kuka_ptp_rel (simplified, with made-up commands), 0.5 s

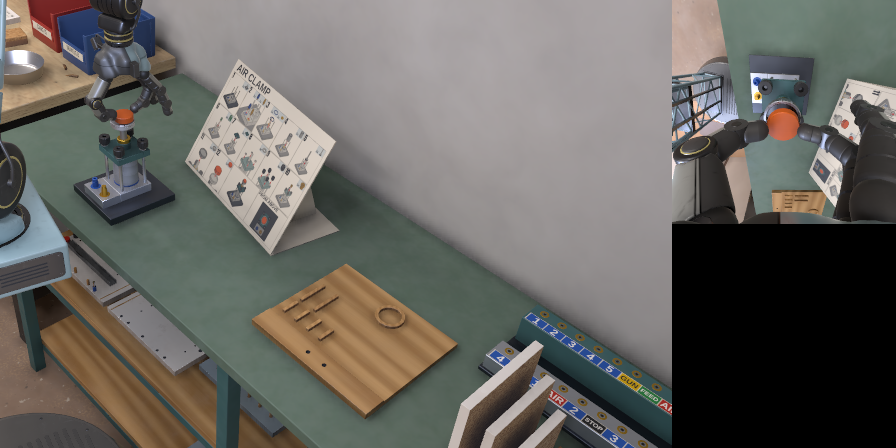R joints -45 11 -9 129 4 40 23, 432 309 228, 0 0 -100, 98 18 0, 35, tips 0 -31 159, 30 95 176, 0 27 160, -30 94 176. Torso joints 567. Camera -98 -1224 1187, 48 63 -61, 84 -54 10

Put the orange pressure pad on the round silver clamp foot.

PTP_REL {A1 -0.36, A2 0.33, A3 -0.07, A4 0.30, A5 -0.61, A6 -0.91, A7 0.77}
GRIP(20.2)
